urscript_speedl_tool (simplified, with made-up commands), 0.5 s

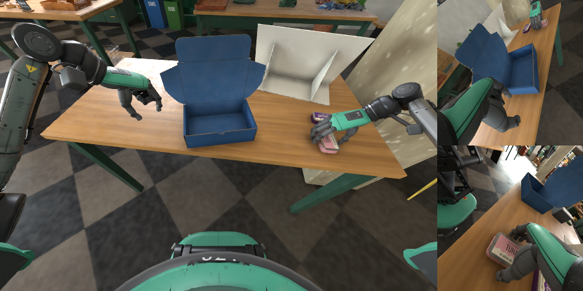R 420 446 341, -1 100 0, -100 -1 10, 85, tips 15 -3 124, 21 96 126, 4 97 125, -12 97 122, -28 98 106. L -207 291 331, 0 100 -1, -78 0 -62, 28, tips 15 -17 124, 15 -77 126, 6 -44 75, -10 -40 66, -21 -39 60. Base. Head 0 46. Camera 1264, 0 81 58, 100 0 0

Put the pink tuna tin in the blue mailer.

right: speedl(in_tool([0.000, 0.000, 0.002, 0.00, 0.00, 0.00]), a=5)
right: rq_move(62)
right: set_thumb([0.000, 0.015, 0.000])
right: set_index([0.000, -0.010, 0.000])
right: set_middle([0.000, -0.012, 0.000])
right: set_ring([0.000, -0.011, 0.000])
right: set_little([0.000, -0.005, 0.001])
left: speedl(in_tool([0.000, 0.000, 0.000, 0.00, 0.00, 0.00]), a=5)
left: rq_move(179)
left: set_thumb([0.000, 0.000, 0.000])
left: set_index([0.000, 0.000, 0.000])
left: set_middle([0.000, 0.000, 0.000])
left: set_ring([0.000, 0.000, 0.000])
left: set_little([0.000, 0.000, 0.000])
set_base([0.000, 0.000, 0.000])
set_head([0.00, 0.00])
